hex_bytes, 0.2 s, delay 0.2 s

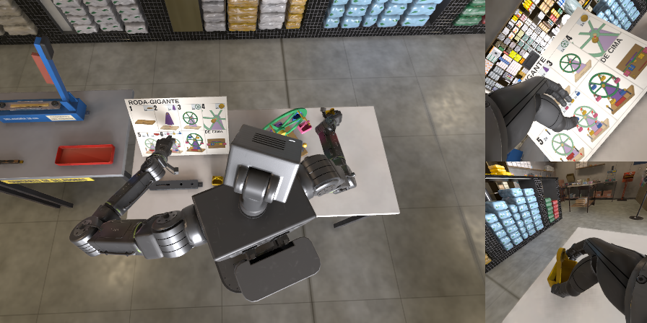R 458 1187 718, -11 71 70, 99 0 16, 46, tips 12 9 105, 20 68 105, 5 68 105, -8 34 48, -18 34 44. L -305 1067 476, -5 93 37, -18 36 -92, 28, tips 13 -19 104, 20 -59 105, 5 -60 105, -8 -34 55, -18 -32 50. Base. Camera 1228, 1 93 36, 100 -1 0

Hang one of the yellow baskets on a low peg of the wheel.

73185E5F87E776F7D99BF8008008008008008008008008007F480B7F77FD80C7F4800800800800800800A80800800800800800800800800800800800800800800800800800800
